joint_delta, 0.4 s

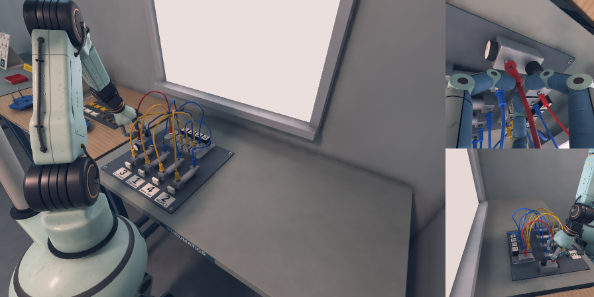R joints -46 29 112 -47 30 91, 404 322 102, 37 -5 -93, 92 -7 38, 16, tips 0 -15 133, 14 8 132, -14 8 132. Torso joints 303. Base. Camera -125 -522 693, 65 46 -60, 57 -82 -1

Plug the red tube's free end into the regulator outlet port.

R500497499505503493492t500499500i494496500m506497500
